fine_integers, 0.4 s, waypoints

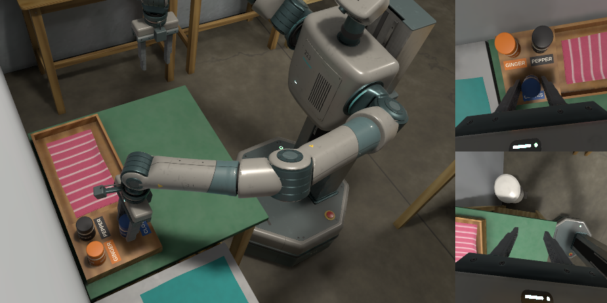R 533 -300 168, 1 0 -100, -100 0 -1, 70. L 815 143 65, 17 0 -99, -1 -100 0, 56. Camera 966 669 1212, -37 -45 -81, -86 48 13
53269,-29977,16793,-22122,22220,-40,6980,81489,14295,6469,31282,-144,2688,5573

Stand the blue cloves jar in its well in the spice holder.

53283,-29973,16788,-22119,22215,-33,6980,80341,14273,11573,31267,-138,2707,5573
